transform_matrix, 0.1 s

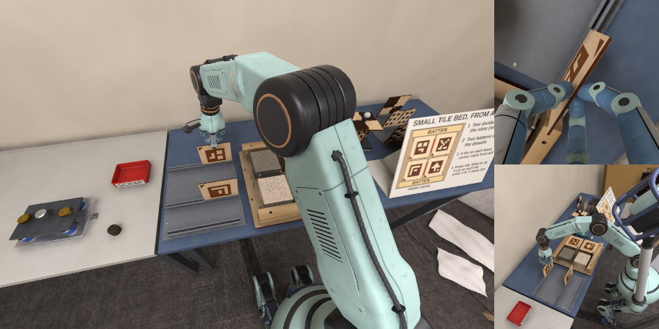R 548 224 128, 1 8 -100, 100 -1 1, 4, tips 0 -13 147, 7 5 148, -7 5 148. Base. Head -12 53. Camera 49 195 627, 60 -12 -79, -20 -98 0
matrix: 0.009 1.000 0.009 0.548 0.997 -0.010 0.077 0.224 0.077 0.008 -0.997 0.128; gripper: 0.004; thumb: 0.000 -0.013 0.147; index: 0.007 0.005 0.148; middle: -0.007 0.005 0.148
base: 0.000 0.000 0.000
head: -0.201 0.918

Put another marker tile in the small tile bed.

gripper: 0.000; thumb: 0.000 0.001 0.140; index: -0.007 -0.004 0.137; middle: 0.007 -0.004 0.137
head: -0.204 0.917
